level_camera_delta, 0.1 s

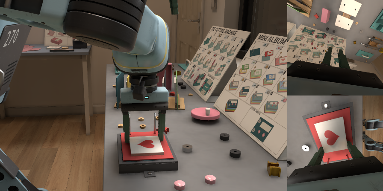R 2 307 706, 0 100 -2, -99 0 -11, 73. L 136 15 1399, 16 99 4, -20 0 98, 22. Base. Camera 348, 0 27 96, 100 0 0

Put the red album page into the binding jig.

R500499500500500500514 L500500500500500499512 B500500500
